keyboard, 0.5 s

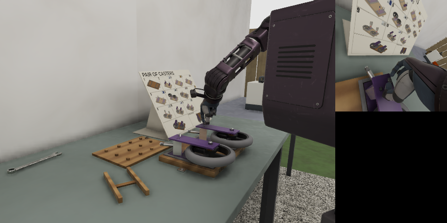R 146 230 860, 1 100 0, -5 0 100, 10, tips 15 22 90, 16 54 92, 6 37 54, -8 35 48, -19 35 43. Base. Camera 307, 0 21 98, 100 -1 0

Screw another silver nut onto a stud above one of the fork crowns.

> a2 q53 thumb -1 0 1 middle 0 0 5 ring 0 0 2 little 0 -1 4
